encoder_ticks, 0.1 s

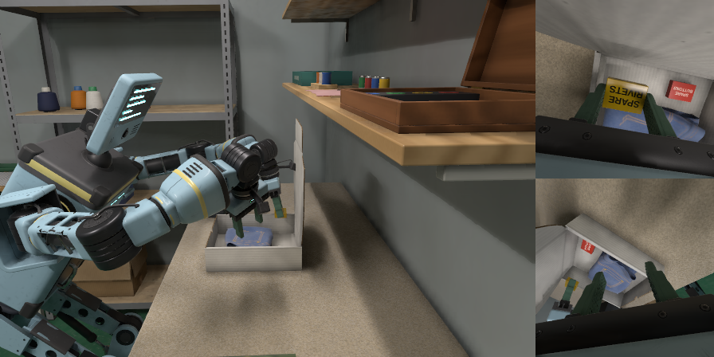R joints 137 41 -78 76 -68 92 -94, 612 -216 176, 6 43 -90, -71 -62 -34, 58. L joints 136 8 -87 53 85 -89 43, 703 75 106, 25 -1 -97, -3 -100 0, 54. Torso joints 259. Base. Camera 650 -1147 561, 1 96 -27, 100 -2 -1
3605,2519,1165,2914,1271,3100,977,58,3593,2143,1062,2649,3019,1035,2536,54,259,0,0,2048

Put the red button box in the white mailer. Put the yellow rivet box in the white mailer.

3602,2552,1185,2905,1309,3097,1033,58,3588,2097,1063,2586,3011,1039,2525,49,259,0,0,2048
